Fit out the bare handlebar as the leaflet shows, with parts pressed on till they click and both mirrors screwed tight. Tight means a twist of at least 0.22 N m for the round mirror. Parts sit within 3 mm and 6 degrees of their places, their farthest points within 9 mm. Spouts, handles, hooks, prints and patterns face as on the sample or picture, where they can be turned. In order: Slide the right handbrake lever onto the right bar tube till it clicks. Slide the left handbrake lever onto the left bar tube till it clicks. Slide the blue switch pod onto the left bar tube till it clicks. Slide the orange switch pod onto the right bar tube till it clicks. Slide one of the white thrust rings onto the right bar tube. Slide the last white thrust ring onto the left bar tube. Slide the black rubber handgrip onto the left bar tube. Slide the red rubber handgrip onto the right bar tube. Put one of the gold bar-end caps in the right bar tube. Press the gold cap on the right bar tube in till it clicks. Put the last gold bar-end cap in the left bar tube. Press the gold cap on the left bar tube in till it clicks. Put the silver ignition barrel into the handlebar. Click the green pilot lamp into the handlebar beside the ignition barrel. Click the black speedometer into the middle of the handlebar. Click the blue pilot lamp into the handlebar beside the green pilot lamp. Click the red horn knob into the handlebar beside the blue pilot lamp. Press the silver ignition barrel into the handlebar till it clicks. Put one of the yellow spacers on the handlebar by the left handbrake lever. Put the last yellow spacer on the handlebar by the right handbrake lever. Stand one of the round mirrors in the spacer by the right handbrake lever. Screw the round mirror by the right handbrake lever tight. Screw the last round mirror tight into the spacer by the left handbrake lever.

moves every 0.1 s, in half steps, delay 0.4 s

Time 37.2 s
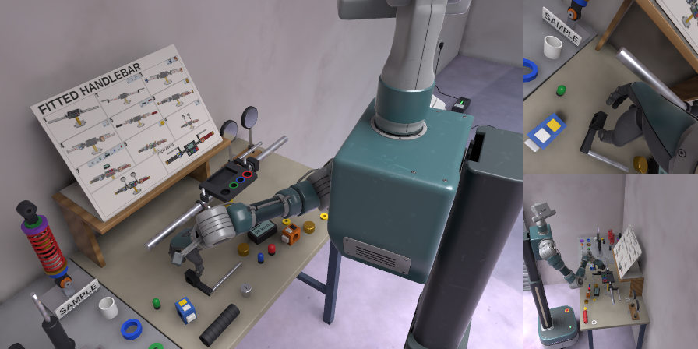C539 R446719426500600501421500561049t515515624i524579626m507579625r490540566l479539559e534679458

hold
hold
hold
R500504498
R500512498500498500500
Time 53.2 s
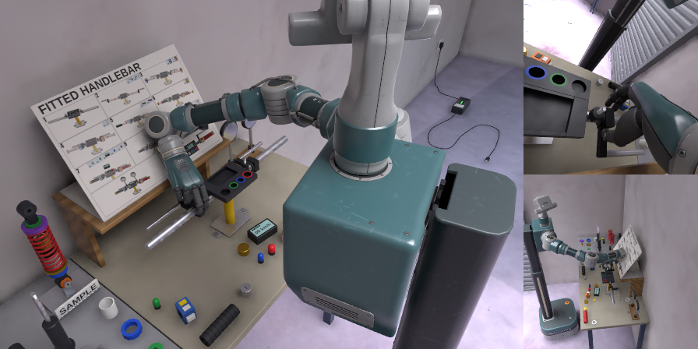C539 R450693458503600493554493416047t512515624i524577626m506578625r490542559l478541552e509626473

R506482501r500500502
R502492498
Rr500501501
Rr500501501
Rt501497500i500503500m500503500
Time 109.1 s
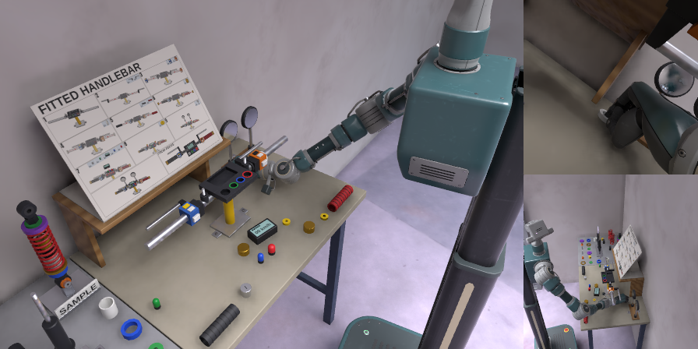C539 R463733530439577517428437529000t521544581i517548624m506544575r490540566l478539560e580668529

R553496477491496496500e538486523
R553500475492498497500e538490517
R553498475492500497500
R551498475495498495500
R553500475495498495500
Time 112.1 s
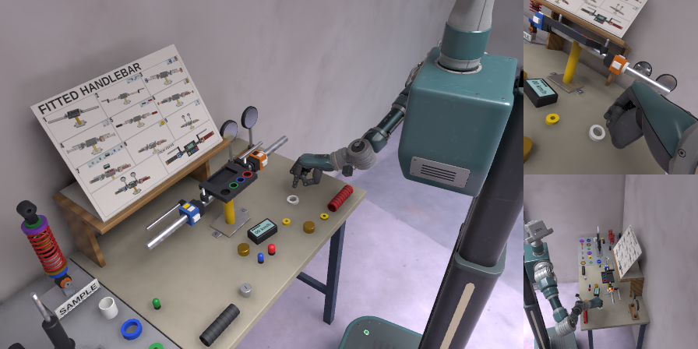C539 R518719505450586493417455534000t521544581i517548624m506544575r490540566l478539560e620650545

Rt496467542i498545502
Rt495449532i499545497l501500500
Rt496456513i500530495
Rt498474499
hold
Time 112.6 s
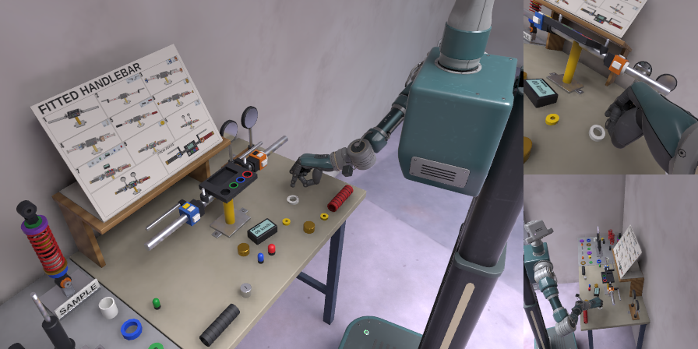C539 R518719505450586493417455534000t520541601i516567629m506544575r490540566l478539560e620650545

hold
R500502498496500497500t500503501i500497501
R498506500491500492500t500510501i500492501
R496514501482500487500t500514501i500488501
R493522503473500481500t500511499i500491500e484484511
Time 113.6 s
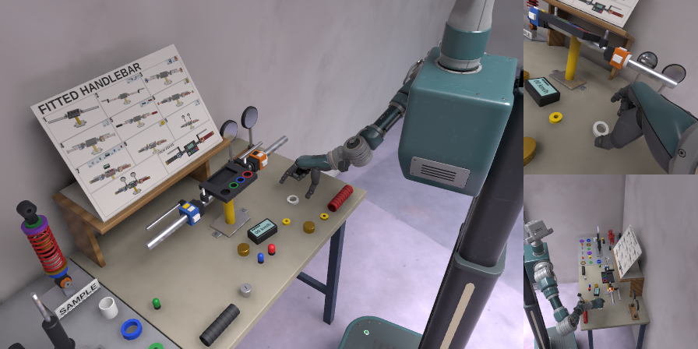C539 R517723505459589479414469540049t515504624i515590626m506544575r490540566l478539560e617647547

R498510500486502489500t500501497i501498495m500499500r500499500l501500500
R500504498493500495500t500504497i501496497m500500499r500500499l501500499
R500500498t500509497i501493499m500500497r500500497l501501498
Rt500499499i500502499m500500501r500500501l500500501
Rt500501499i500498497m500499500r500501500l500500499
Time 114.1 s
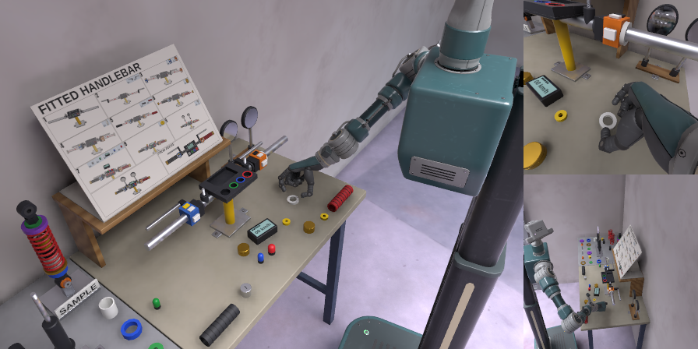C539 R516729506475585454411498546027t516518611i516576613m506544573r490540565l478539559e610644549

R500500498t500493499i499506497m500500502r500500502l500500502
Rl500500501
hold
Rt500498500
hold
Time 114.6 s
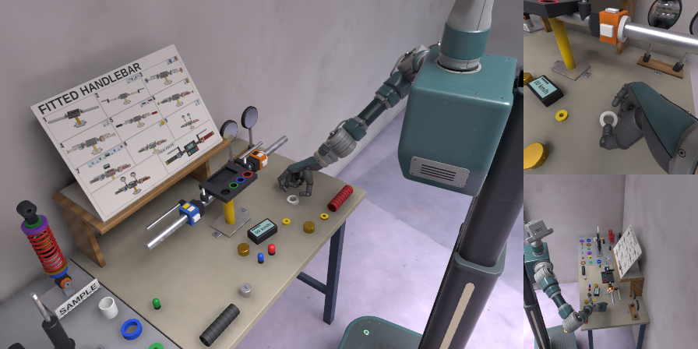C539 R516730506476585453411501546023t516521608i516574609m506543573r490540565l479539558e610644550

hold
R501506496
R499516494
R498526491
R498530491
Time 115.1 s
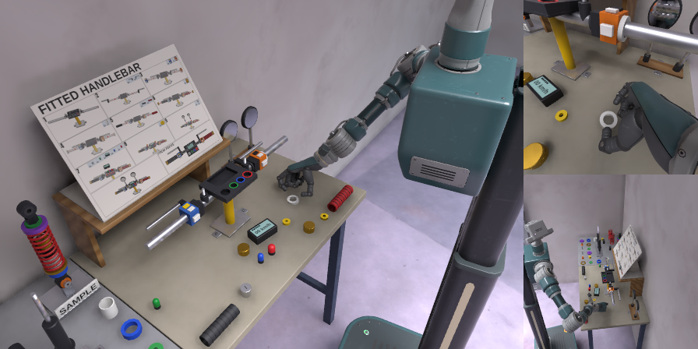C539 R516730506476585453411501546030t516515607i516578607m506544574r490540566l478539559e610644550

R497526493
R499516496
R501508496
hold
hold
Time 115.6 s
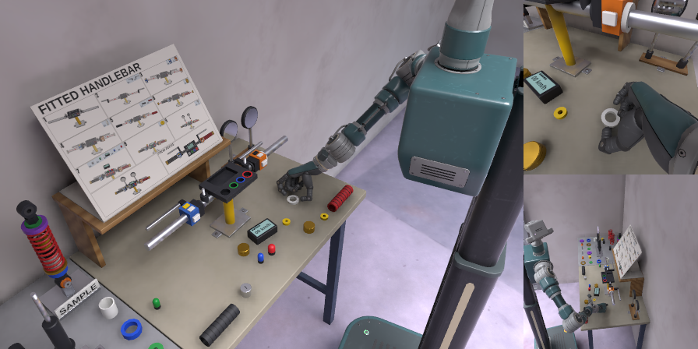C539 R515735504476585453411501546030t516515607i516578607m506544574r490540566l478539559e609649547

Rt500501499i500498500
Rt500505499i500495500
hold
Rt500505500i500495501
Ri500496500
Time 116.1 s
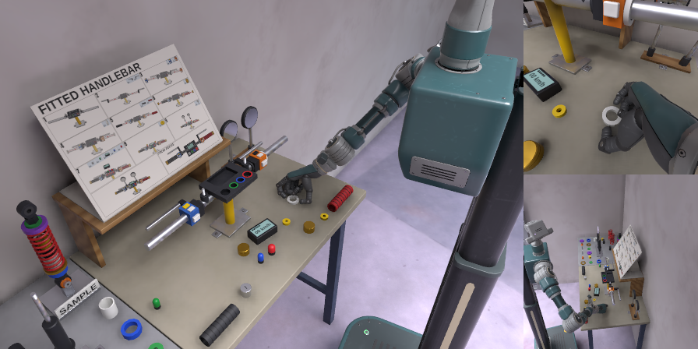C539 R515736504476585453411500546030t516516607i516578607m506544574r490540566l478539559e608649547

Ri500495500
Rt499498500i500499500
Rt499500500i500498500m500500499r500500499l500500499
Rt499501500m500500497r500500497l501500497
Rt499503500i500498500
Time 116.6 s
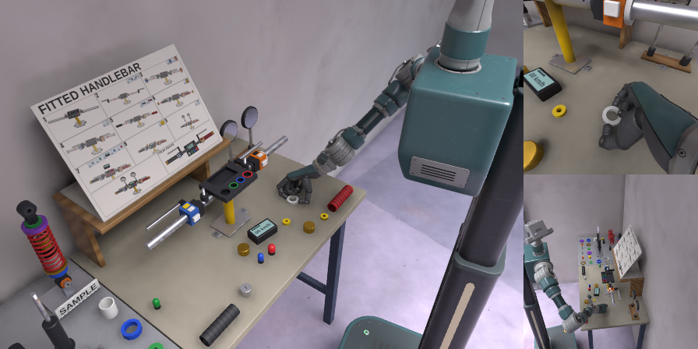C539 R515736504476585453411500546021t517521606i517572607m506544574r490540566l478539559e609650547

Ri501497500m500500497r500500497l501501497
Rm500500497r500500497
hold
Rt500503499i500496499m500500497r500501498l500501498
R500498498
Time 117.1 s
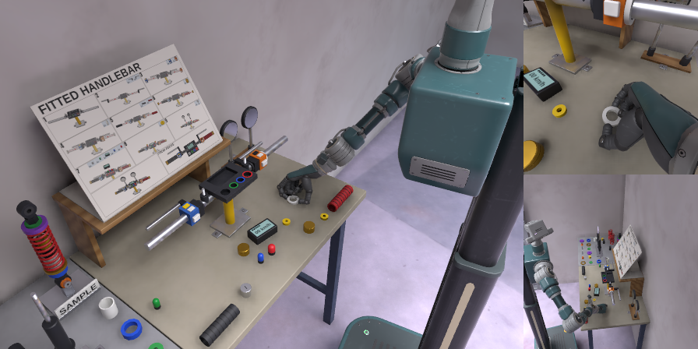C539 R515736504476585453411500546021t517521606i517571607m506544571r490540563l479539557e609650547

R502492500
R504480501502500500500i500497499r500501499
R504470501504500499500t499502499
R503460496512500492500m500500501r500501500l500499501
R503454492521500486500e469454523
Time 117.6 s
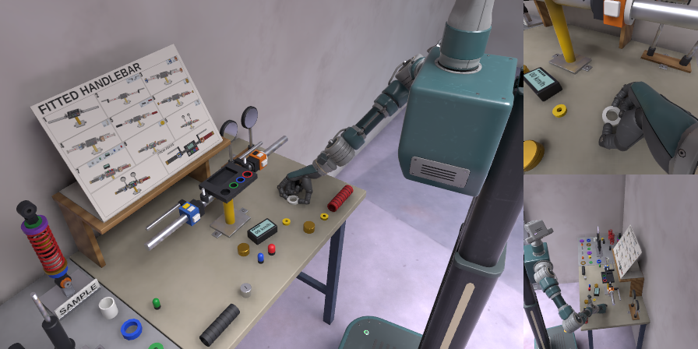C539 R515736504476585453411501546020t517522606i517570608m506544567r490541560l479541554e609649547

R505452483531500477500
R508454477540500469500
R509456471547500464500
R509458471550498462500e404498489
R507462473547498464500e400502482
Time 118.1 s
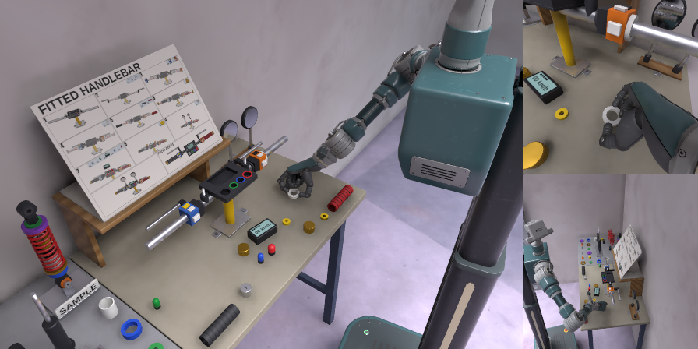C539 R516728504482591462411502546020t517522606i517571608m506544568r490542560l478540554e604641551

R507466475543500467500t500502499e403506476
R506476481533500476500m500500499l500501499e425508476
R505484485521500484500e450504483
hold
Rt500501499
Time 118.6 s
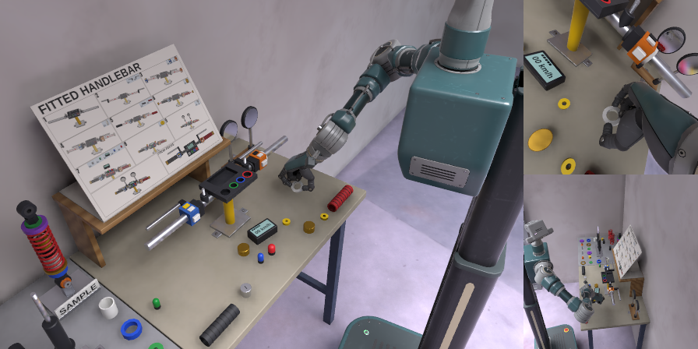C539 R519718500512599500413510548020t517522606i517571608m506544568r490542560l478540555e582640549

R500500498502500498500m500500501l501499501
Rt500501500
Rr500499501
hold
hold
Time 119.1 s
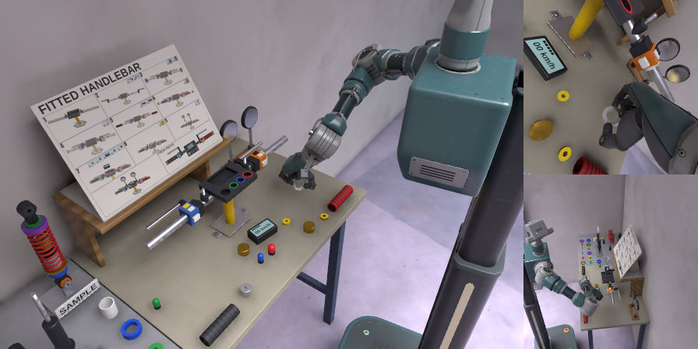C539 R520715498521597512414513550020t517522606i517571608m506544567r490542560l478541554e575641546

B500502500
B500506500
B499514500
B498523500
B498533500
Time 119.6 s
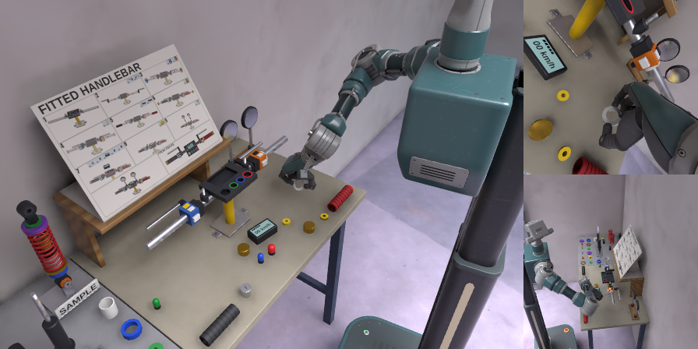C539 R520715498522597513414513550020t517522607i517570607m506544568r490541560l479540555e574641546

B498541500
B497548500
B497554500
B496559500
B496564500
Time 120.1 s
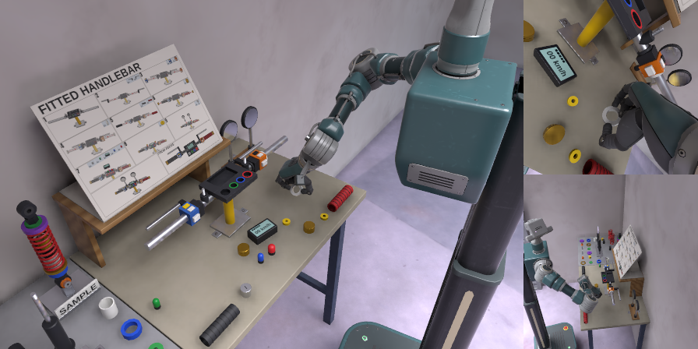C539 R516715489522597513414513550020t517522607i517570607m506544568r490541560l479540555e569641534

B496568500
B496572500
B496574500
B495575501
B495575500
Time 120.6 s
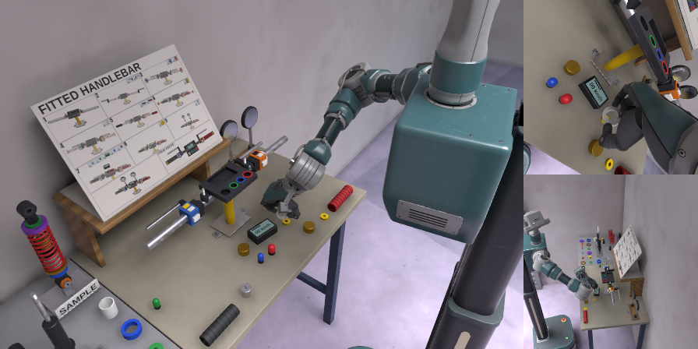C539 R504715461522597513414513550020t517522607i517570607m506544568r490541560l479540555e557641506

B495573500
B496571500
B496568500
B496564500
B497559500
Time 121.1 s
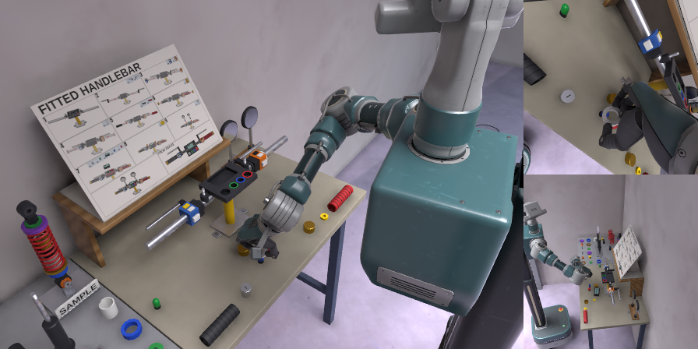C539 R489715426522597513414513550020t517522607i517570607m506544568r490541560l479540555e542641471

B497553500
B497546500
B498539500
R502498498 B498531500
B499522500
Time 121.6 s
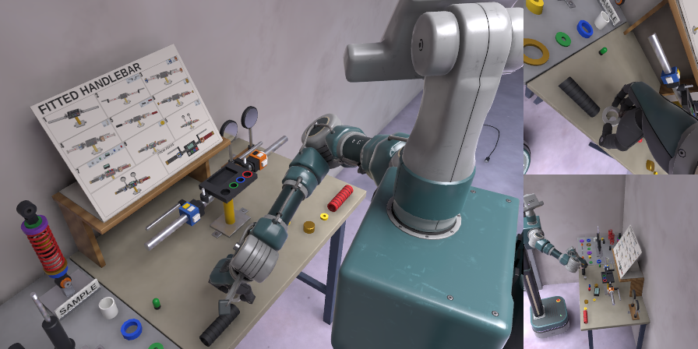C539 R476715395522597513414513550020t517522607i517570607m506544568r490541560l479540555e529641441

B499513500
hold
hold
hold
hold
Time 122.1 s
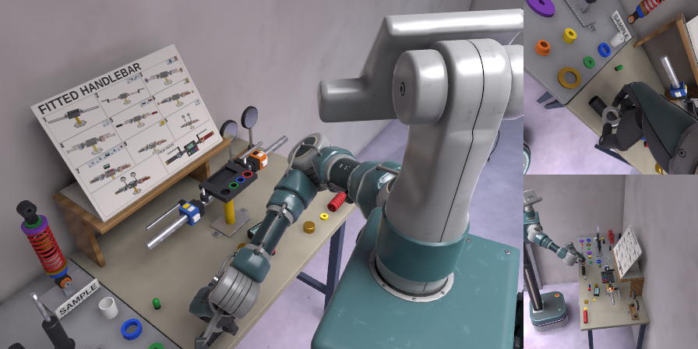C539 R469715379522597513414513550020t517522607i517570607m506544568r490541560l479540555e524641428

hold
hold
hold
hold
R498498500
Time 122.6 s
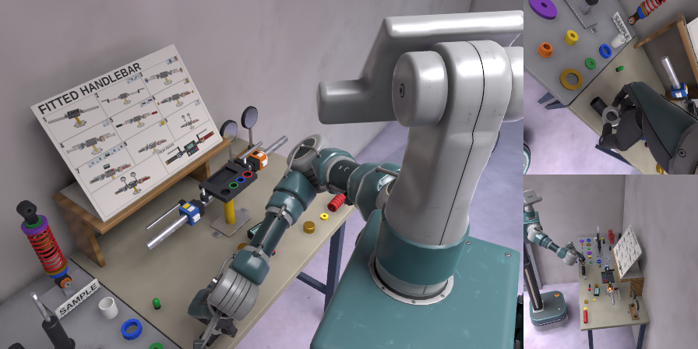C539 R469715380522597513414513550020t517522607i517570607m506544568r490541560l479540555e523641428

R489496506505500497500
R472490517512500492500
R443484536521500486500
R419476554528500479500e429474475
R402472567535500474500e417468466
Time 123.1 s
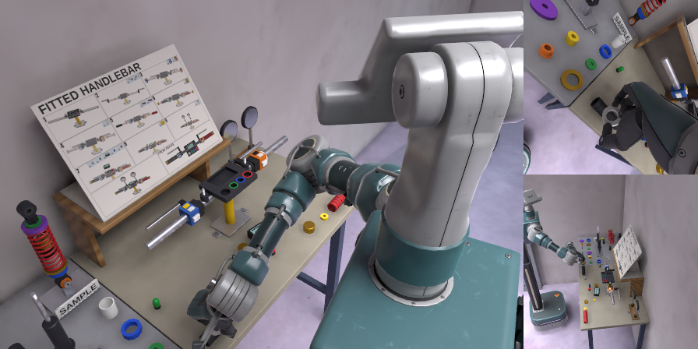C539 R468714380523596514414513550020t517522607i517570607m506544568r490541560l479540555e523641427

R395468572538500472500e411468455
R393470574540500473500e412472445
R395470574540500473500e414476435
R399470573539498475500t500502499e416486426
R403472572537498476500r499501499e423494419
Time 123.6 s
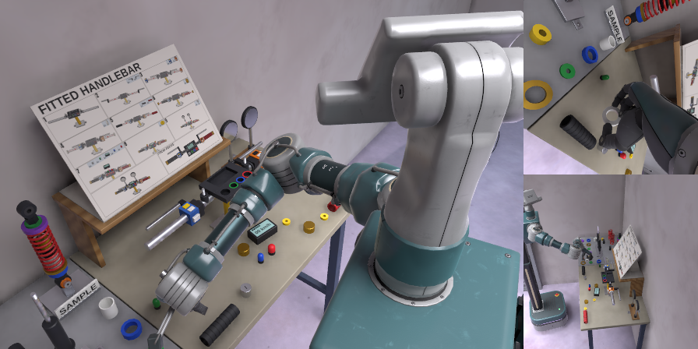C539 R449709396540584536417517554020t517522607i517570607m506544568r490541560l479540555e505635420

R427478566530498479500t500503498m500500499l500501499e444498431
R455484557523498486500e468500453
R485492540513498494500r500500499
R502498523
Rt499501500i500497500
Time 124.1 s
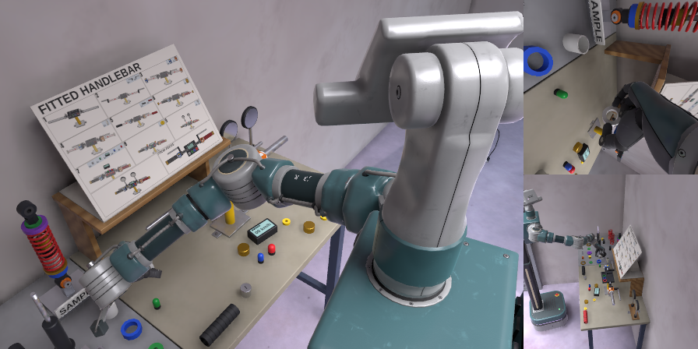C539 R424701416557557559421518559020t517522606i517570607m506544567r490542560l479540554e485631402

Rm500500501r500500501
R501500496l500500501
hold
R502498498
R504498501
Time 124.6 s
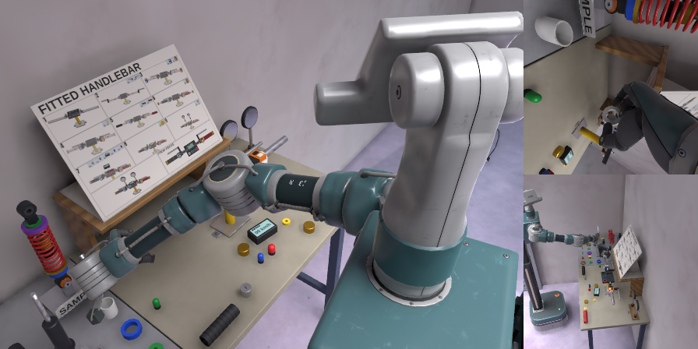C539 R423699422558552562421517560020t517522607i517571608m506544567r490542559l478541554e484631401

R506498503
R509498508
R514498515
R518498522
R522500526
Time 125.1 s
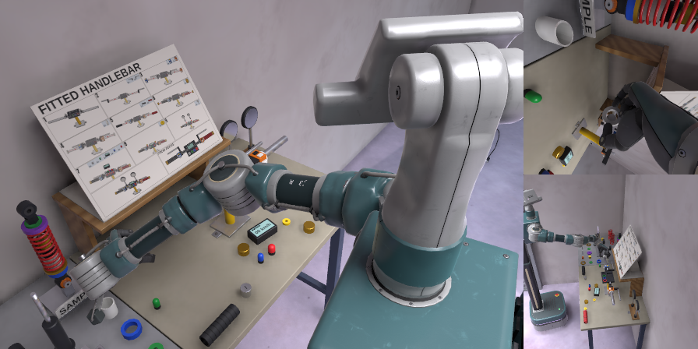C539 R423699423558552562421517559020t517522607i517571608m506544568r490542560l478541555e485631401

R532498538
R540498548
R546498557e536486545
R546498559
R546498559
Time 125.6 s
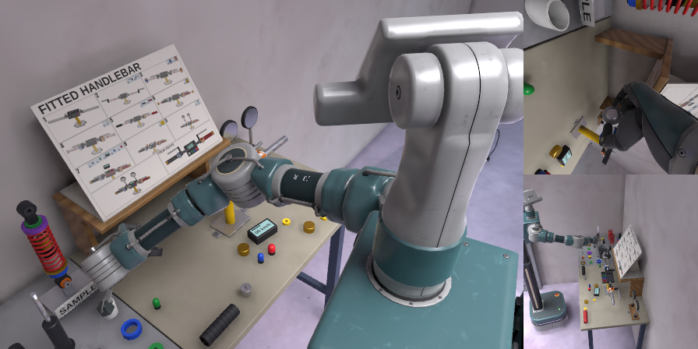C539 R429699430558552562421517559020t517522607i517571608m506544568r490542560l478541555e489630408

R543498555
R537498543
R527498531
R517498517
R508498510
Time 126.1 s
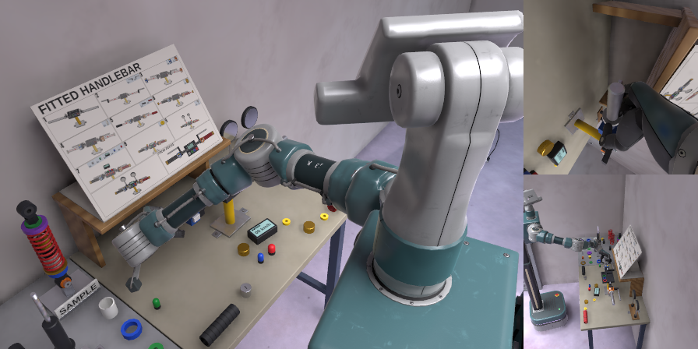C539 R440700444558553562421517559020t517522607i517571608m506544568r490542560l478541555e500627419

R504498503
hold
hold
hold
Ri500498499
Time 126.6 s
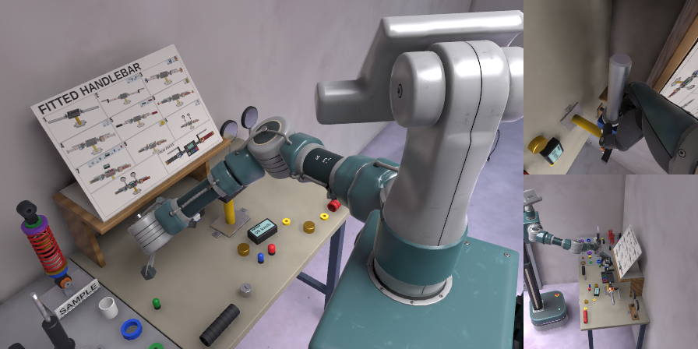C539 R444699450558552562421517559020t517522607i517571608m506544568r490542560l478541555e504626422

Rt501500500i500499500
Rt500499500i500501500
Rt500498500i500502500
Rt499497500i500503500
R501498496t499497500
R498492491t498493503i498508502m500500503r500500502l500500501
R494482487i499506502m500500504r500498503l500500502
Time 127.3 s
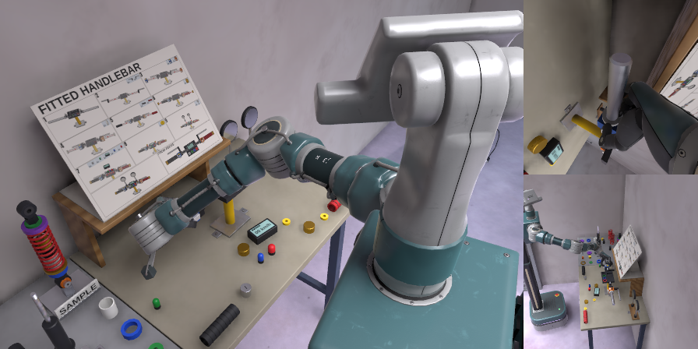C539 R444699450558552562421517559023t517521607i517573608m506544568r490542560l478541555e504626422

R489468480m500500505r500498503
R488462475t500499500i500501500r500499503l500500502e487478496
R488464479m500500502
R493474484r500500502
R498488491m500500501l501500501
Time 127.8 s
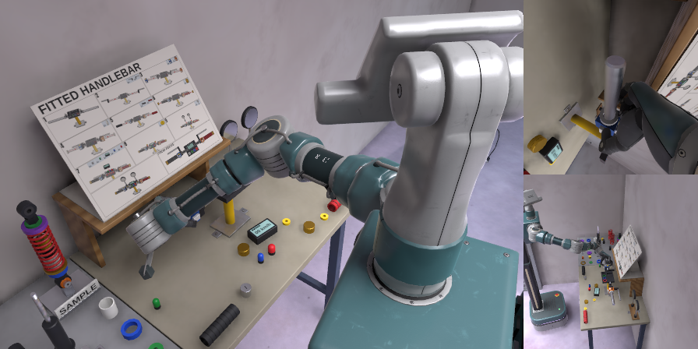C539 R443696448558552562421517559033t515513610i515580610m506544572r490540563l478541556e503625422

hold
Rl500499501
Rl500499501
R501496496
R502492488497500504500
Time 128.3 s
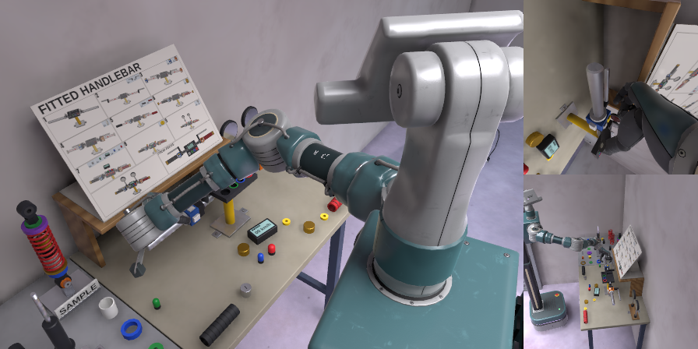C539 R440691445558553562421517559033t515513609i515580610m506544574r490540566l478540559e502622422

R502486478492502509500l501499501
R504482466487504516500
R503478460484504519500
R503480462485502518500
R501484472489502514500
R501490484495502507500
hold
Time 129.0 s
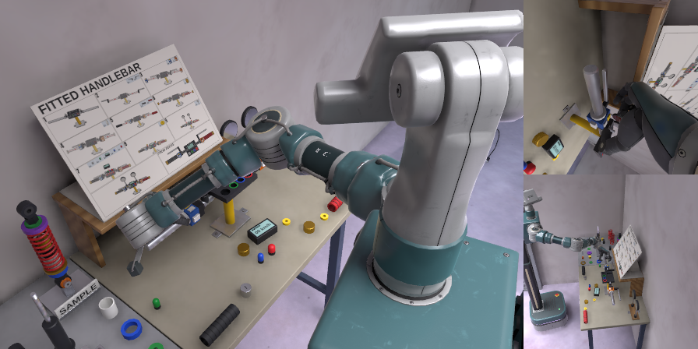C539 R441689440555561558421515560033t515513609i515580610m506544574r490540566l479539560e505620424

R501498496
R501500496500500500500
hold
hold
Rt500500501i500501502m500500501
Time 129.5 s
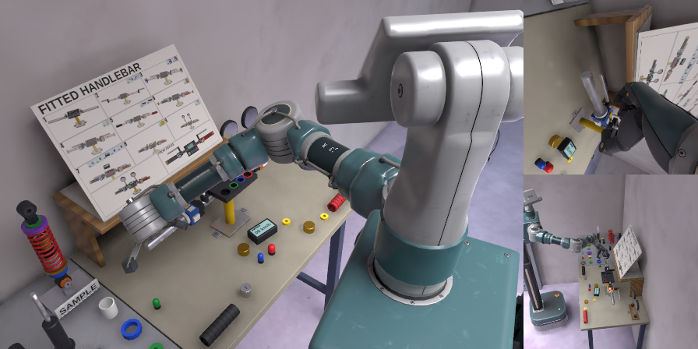C539 R440687435550569553421512560033t515513609i515580610m506544574r490540566l479539560e507619426

Rt501496507i501506509m500501512
Rt502488513i503516514m499513533
Rt501480512i507520511m499543546
Rt499480506i506516504m501557535
Rt500487501i505507500m501540515
Rt499495499m501524501
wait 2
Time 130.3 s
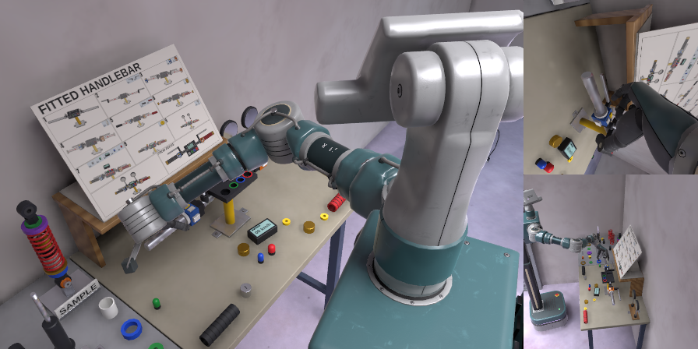C539 R440687435550569553421512560075t517497623i520602625m505571619r490540566l479539560e507619426

R502494488495500505500t499507501i500495501m500497500
R504488476490502510500t499513501i500489501m500490500
R510490457484504519500t500516501i500486500m500488500
R519498438479504525500t500513500i500489500m500488500
R534522425477504528500t500513500i500489500m500488500e539514519
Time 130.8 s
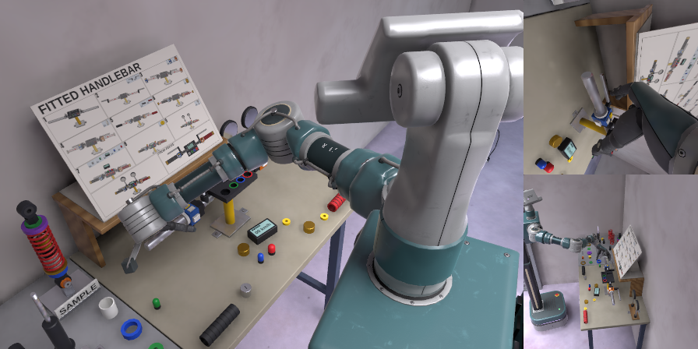C539 R440687435550569552421512560096t515489623i524605624m506606625r490540566l479539560e507619426

R548544417475502526500t500507500i500487500m500488500
R558566415477502524500t500507500m500488500
R562578416478502522500i500495500m500495500
R564586416478502520500t500499500i501500500m501500500e538552503
R564584418480500519500t500507500i500496500m500497500r500501499l500500499e535552498
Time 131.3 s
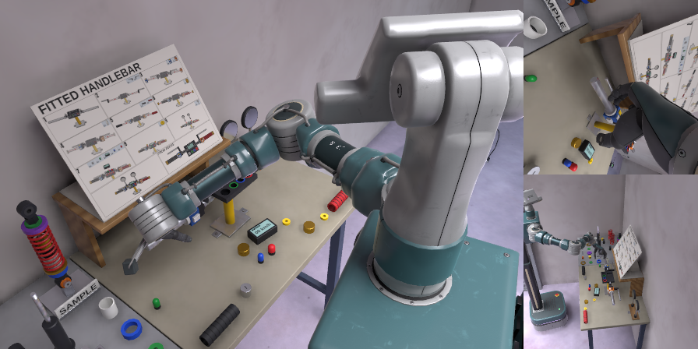C539 R445689421536585539420506560060t515510624i523585625m506587625r490540566l479539560e515622430

R559578423482500519500t500501500i500499500m500498500r500501500e531550496
R553568432483502517500t500507500i500497500m500496500e530546493
R539548452488502512500t500499500i500502500m500499500r500500501
R524530470493500507500l500500501
R511514486m500501500
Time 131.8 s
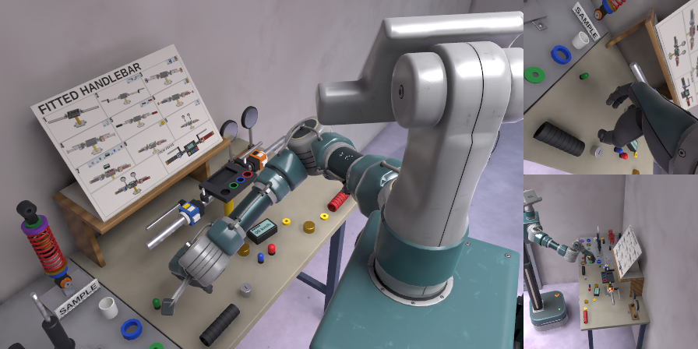C539 R459710399519596522420502560045t515517624i524576625m506578625r490540565l479539559e525635430

R503504492
hold
hold
hold
hold
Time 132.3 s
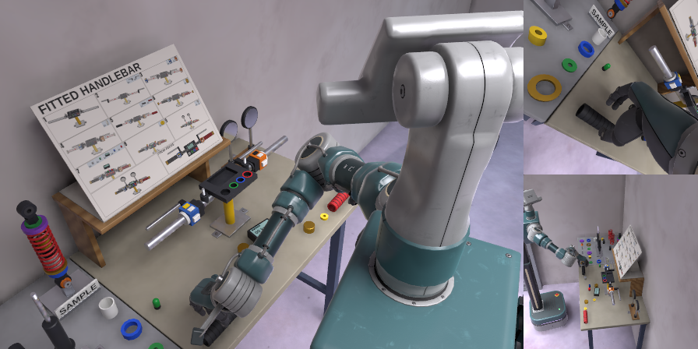C539 R466719390511598514420500560045t515517624i524577625m506577625r490540566l479539560e528641429

hold
R500498500
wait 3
R502508498
R502518498
R502532498
R502538498
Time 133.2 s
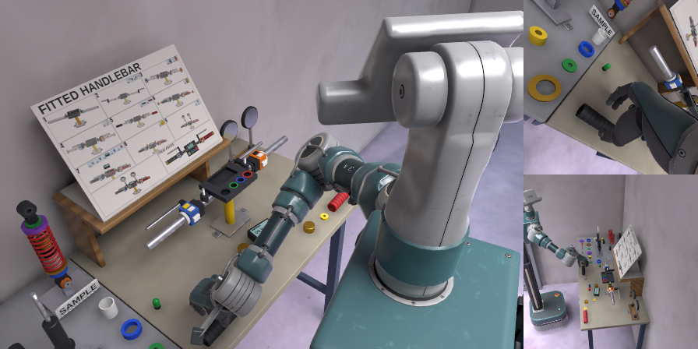C539 R466719390511598514420500560046t515517624i524578625m506577625r490540566l479539560e528641429

R504538499
R502532498
R502524498
R500516498e496502497
hold
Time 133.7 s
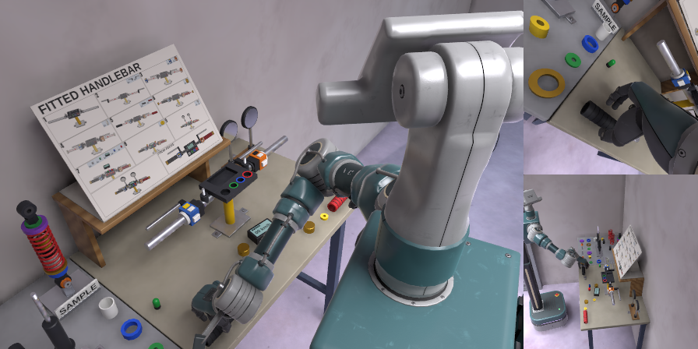C539 R466727390511598514420500560046t515517624i524578625m506577625r490540566l479539560e528644428

R500502498
hold
hold
Rt500505500i500495500m500495500
hold
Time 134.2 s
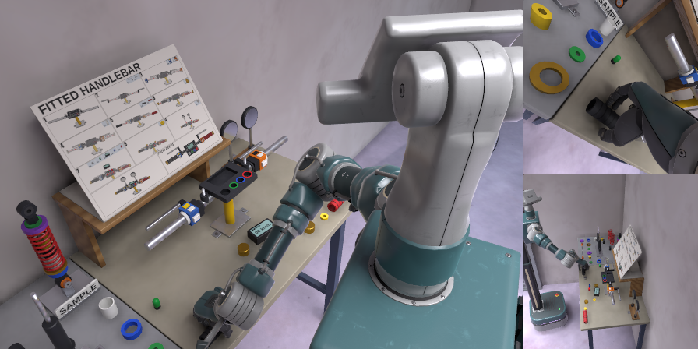C539 R467731391511598514420500560046t515517624i524578625m506577625r490540566l479539560e528646427

Rt500505500i500495500m500495500
Rt500504500i500495500m500495500
Rt500504500i500495500m500495500
Rt500504500i500495500m500495500
Rt500504500i500495500m500495500
Rt500502500i500499500m500499500
Rt501507498i500498499m500498498r500500498l500500498
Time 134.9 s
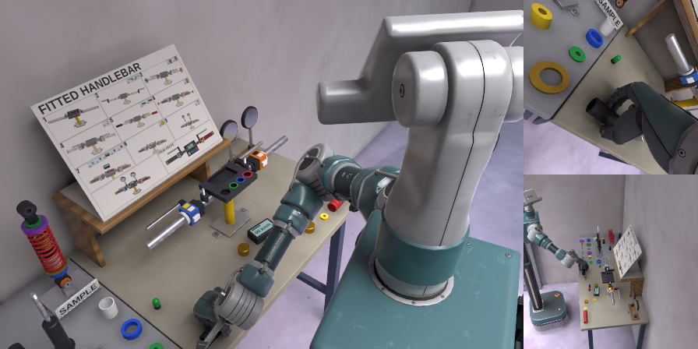C539 R467731391511598514420500560032t515523624i524570625m506570625r490540566l479539560e528646427

Rt501512497i499496499m500496498r500500497l501500497
Rt501513497i499494499m500494498r500500497
Ri499493498m500493498r500500497l501501497
Ri499493498r500500497
Rt500512497r500500497l501500498
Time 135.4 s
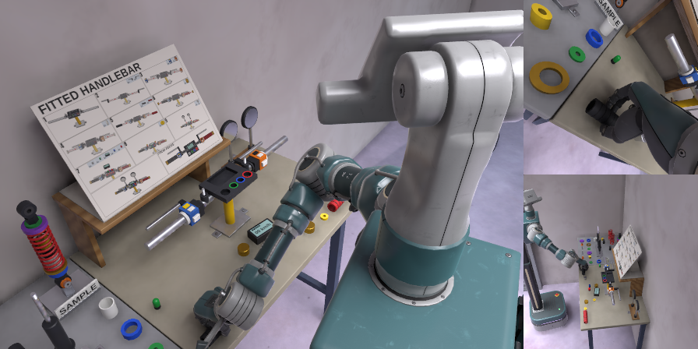C539 R467730391511598514420500560028t515525624i524568625m506568625r490540565l478539559e528646427

Rr500500497l500500498
R500494498
R500488498r500501497l500500498
R498474498
R496460497500500502500l500501498
